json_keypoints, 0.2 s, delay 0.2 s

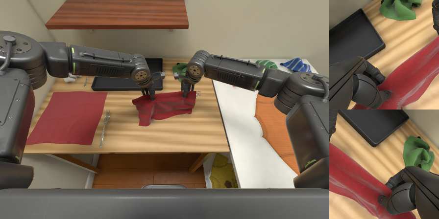R 537 -94 973, -42 3 -90, 90 11 -42, 0, tips 14 42 101, 16 51 106, 4 49 104, -11 45 103, -24 47 92. L 525 53 975, -40 -18 -90, -91 -6 42, 2, tips 10 -35 102, 16 -47 104, 3 -51 105, -11 -51 103, -23 -46 92. Base. Head 0 57. Camera 125 0 1501, 54 0 -84, 0 -100 0
{"right": {"points": [588.4, -97.6, 1082.1, 528.5, -94.9, 977.7, 546.5, -92.8, 969.3], "thumb": [13.6, 41.7, 100.8], "index": [16.2, 51.2, 105.5], "middle": [3.7, 48.6, 104.1], "ring": [-10.9, 45.1, 102.6], "little": [-23.7, 46.7, 92.0]}, "left": {"points": [573.3, 73.8, 1082.6, 515.0, 52.1, 979.4, 535.0, 53.4, 970.2], "thumb": [10.0, -34.7, 102.4], "index": [16.3, -47.5, 104.2], "middle": [3.0, -51.3, 105.1], "ring": [-10.7, -51.2, 103.0], "little": [-23.4, -46.4, 91.7]}, "base": [0.0, 0.0, 0.000], "head": [-0.001, 0.999]}

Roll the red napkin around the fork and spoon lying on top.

{"right": {"points": [604.4, -84.7, 1089.7, 536.1, -78.9, 990.7, 553.5, -77.6, 980.8], "thumb": [15.9, 59.1, 90.9], "index": [16.6, 34.2, 98.3], "middle": [3.7, 44.5, 102.3], "ring": [-10.8, 45.1, 102.4], "little": [-23.6, 47.1, 92.0]}, "left": {"points": [597.0, 88.2, 1090.1, 530.5, 68.8, 991.5, 547.9, 69.5, 981.7], "thumb": [15.7, -57.4, 90.9], "index": [16.5, -35.2, 98.9], "middle": [3.5, -42.3, 101.2], "ring": [-10.2, -45.8, 101.0], "little": [-23.3, -46.3, 91.7]}, "base": [-0.1, 0.0, 0.000]}
